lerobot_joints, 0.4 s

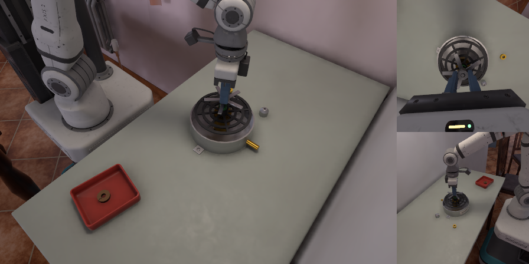R joints -28 9 110 0 61 0, 450 209 137, 1 0 -100, -48 88 -1, 24. Torso joints 363. Camera 719 -205 604, -40 47 -79, 75 66 1
{"j1.pos": -28.3, "j2.pos": 8.6, "j3.pos": 109.9, "j4.pos": -0.4, "j5.pos": 61.2, "j6.pos": -0.4, "grip.pos": 21, "t1.pos": 363.0}

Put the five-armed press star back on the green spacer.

{"j1.pos": -28.3, "j2.pos": 8.7, "j3.pos": 110.3, "j4.pos": -0.3, "j5.pos": 60.6, "j6.pos": -0.4, "grip.pos": 13, "t1.pos": 363.1}
